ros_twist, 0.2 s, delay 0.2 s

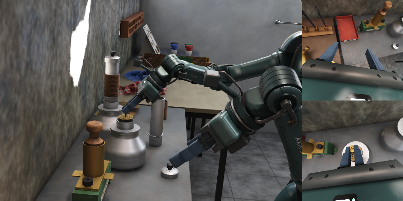R 660 -30 1012, 68 10 -73, 13 -99 -1, 11. L 484 495 1107, 66 -27 -70, -39 -92 0, 78. Base. Camera 527 1148 1393, 4 -96 -28, -100 -6 6

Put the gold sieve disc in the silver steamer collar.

right_twist: {linear: {x: -0.001, y: 0.001, z: -0.052}, angular: {x: 0.00, y: 0.00, z: 0.00}}
right_gripper: {position: 0.000}
left_twist: {linear: {x: 0.000, y: 0.000, z: 0.000}, angular: {x: 0.00, y: 0.00, z: 0.00}}
left_gripper: {position: 0.078}
cmd_vel: {linear: {x: 0.000, y: 0.000}, angular: {z: 0.00}}
